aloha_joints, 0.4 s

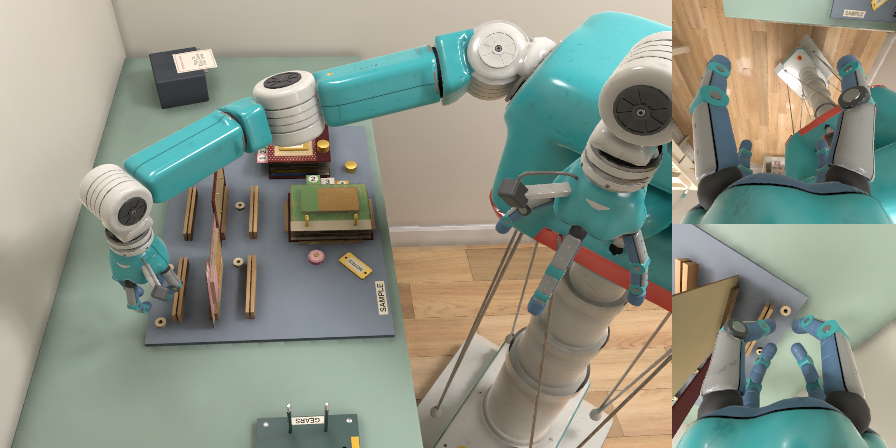R joints 58 57 -38 47 70 -94 60, 550 -536 101, -1 1 -100, 44 -90 -1, 29, tips 0 -21 123, 21 0 123, 0 21 123, -21 0 123. L joints 117 25 -64 83 -64 103 -1, 353 -36 397, 0 0 -100, 0 -100 0, 126, tips 0 73 123, 73 0 123, 0 -73 123, -73 0 123. Torso joints 445. Base. Camera 814 -3 883, -54 -38 -75, -61 79 3
[2.046, 0.430, -1.116, 1.442, -1.118, 1.791, -0.021, 1.00, 0.000, 0.073, 0.123, 0.073, 0.000, 0.123, 0.000, -0.073, 0.123, -0.073, 0.000, 0.123, 1.009, 0.994, -0.670, 0.822, 1.226, -1.634, 1.048, 0.23, 0.000, -0.021, 0.123, 0.021, 0.000, 0.123, 0.000, 0.021, 0.123, -0.021, 0.000, 0.123, 0.445, 0.000, 0.000, 0.000]

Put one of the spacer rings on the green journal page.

[2.046, 0.430, -1.115, 1.444, -1.118, 1.791, -0.020, 1.00, 0.000, 0.073, 0.123, 0.073, 0.000, 0.123, 0.000, -0.073, 0.123, -0.073, 0.000, 0.123, 0.970, 0.978, -0.668, 0.818, 1.218, -1.592, 1.044, 0.23, 0.000, -0.021, 0.123, 0.021, 0.000, 0.123, 0.000, 0.021, 0.123, -0.021, 0.000, 0.123, 0.445, 0.001, 0.000, 0.000]
